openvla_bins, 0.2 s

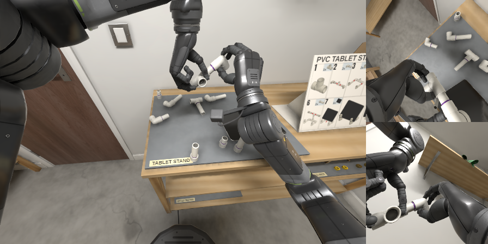R 127 -184 371, -23 -58 78, 11 -82 -57, 24, tips 23 24 124, 24 67 125, 6 59 122, -10 43 56, -22 42 51. L 42 -122 384, 60 57 56, 80 -47 -38, 34, tips 16 -13 125, 23 -64 125, 6 -60 122, -10 -43 56, -22 -41 51. Base. Head 0 35. Camera 409, 0 -71 -71

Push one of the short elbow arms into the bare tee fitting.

126 130 129 128 128 128 25 128 127 128 129 129 128 128 129 128 128 128 128 128 128 128 130 126 127 128 128 128 48 128 130 129 128 128 128 128 128 128 128 128 128 128 128 128 128 128 128 128 128
